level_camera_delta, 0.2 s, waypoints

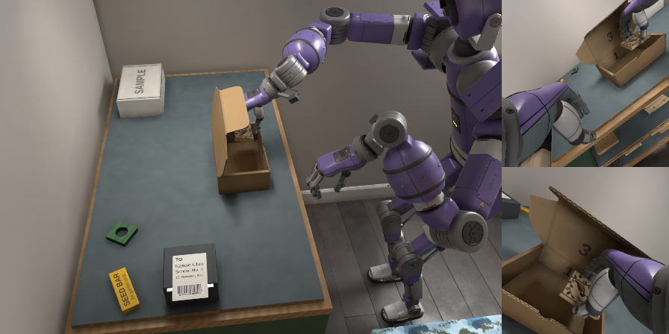R -23 809 1011, -18 98 -6, -97 -19 -16, 52, tips 15 12 124, 21 79 125, 4 79 125, -13 78 121. L 191 783 750, -4 100 -2, 100 4 4, 35, tips 15 -22 125, 21 -71 125, 4 -72 125, -13 -72 121. Base. Camera 1796, 0 69 72, 100 0 0

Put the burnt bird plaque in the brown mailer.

R492515487502502493485t500521497i500488498m500493499r500497500 L500500500500500500501t500500500i500500500r500500500 B500500500
